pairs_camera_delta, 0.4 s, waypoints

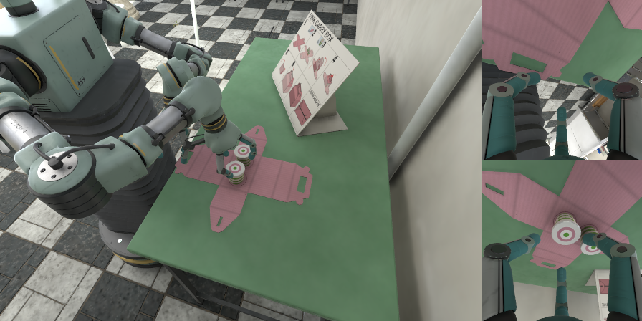R -15 0 701, 29 57 77, 33 -81 48, 75, tips 0 -46 146, 39 22 146, -40 22 146. L -205 -21 778, -9 89 44, 66 38 -65, 77, tips 0 47 147, 40 -23 147, -40 -23 147. Base. Camera 1438, -6 -64 -76

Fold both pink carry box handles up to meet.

R: position x=+28 y=+31 z=-61 rotation rx=+25.7 ry=+11.7 rz=-0.3 grip=+1 thumb thumb_x=+0 thumb_y=+0 thumb_z=+0 index index_x=+0 index_y=+0 index_z=+0 middle middle_x=+0 middle_y=+0 middle_z=+0 | L: position x=+0 y=+0 z=+0 grip=+1 thumb thumb_x=+0 thumb_y=+0 thumb_z=+0 index index_x=+0 index_y=+0 index_z=+0 middle middle_x=+0 middle_y=+0 middle_z=+0 | base forward=+0 left=+0 turn_left=+0.0
